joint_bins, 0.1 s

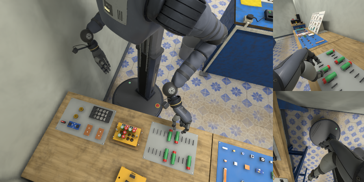R joints -45 9 0 122 39 -75 95, 174 -112 71, 9 92 -37, -8 -36 -93, 96, tips 15 -12 123, 21 106 124, 4 106 125, -13 107 122, -28 104 102. L joints -54 13 4 117 129 64 -35, 171 446 78, 49 27 -83, 24 -96 -17, 14, tips 15 -26 124, 15 -68 125, 6 -43 74, -10 -40 66, -21 -39 60. Torso joints 876. Base. Camera 424 392 847, -31 -30 -90, -68 73 -1

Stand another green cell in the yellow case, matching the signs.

128 128 128 128 128 128 128 255 128 128 128 128 128 128 128 128 128 128 128 128 128 128 128 132 127 127 117 127 123 150 39 128 128 128 128 128 128 128 128 128 128 128 128 128 128 128 128 128 128 128
